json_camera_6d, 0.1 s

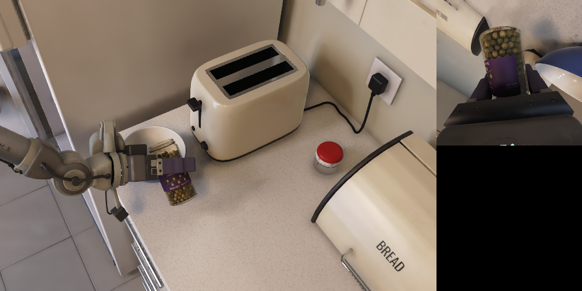R -76 40 952, 87 -5 49, -49 5 87, 65. Camera 1808, 2 -61 -79
{"arm": {"position": [-0.076, 0.040, 0.952], "rotation": [0.064, 0.998, -0.020, -0.489, 0.049, 0.871], "gripper": 0.065}}

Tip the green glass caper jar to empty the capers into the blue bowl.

{"arm": {"position": [-0.074, 0.037, 0.952], "rotation": [0.152, 0.970, -0.188, -0.466, 0.239, 0.852], "gripper": 0.055}}
